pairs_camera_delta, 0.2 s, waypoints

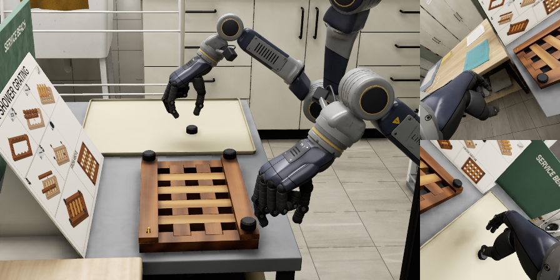R -61 -73 1607, -2 91 41, -97 9 -24, 39, tips 15 20 125, 24 73 125, 7 74 125, -10 40 66, -21 39 59. L 113 123 1016, -2 91 41, 98 -7 20, 25, tips 14 -19 125, 15 -75 126, 7 -44 74, -10 -40 66, -21 -39 60. Base. Camera 1545, 2 -91 -41

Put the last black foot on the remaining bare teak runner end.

R: position x=+11 y=-2 z=+32 rotation rx=+0.2 ry=+0.1 rz=-0.3 grip=-1 thumb thumb_x=+0 thumb_y=+0 thumb_z=+0 index index_x=+0 index_y=+0 index_z=+0 middle middle_x=+0 middle_y=+0 middle_z=+0 ring ring_x=+0 ring_y=+0 ring_z=-1 little little_x=+0 little_y=+0 little_z=+0 | L: position x=+0 y=+0 z=+0 rotation rx=+0.0 ry=+0.1 rz=+0.1 grip=-1 thumb thumb_x=+0 thumb_y=-1 thumb_z=+0 index index_x=+0 index_y=+0 index_z=+0 middle middle_x=+0 middle_y=+0 middle_z=+0 ring ring_x=+0 ring_y=+0 ring_z=+0 little little_x=+1 little_y=+0 little_z=+0 | base forward=+0 left=+0 turn_left=+0.0
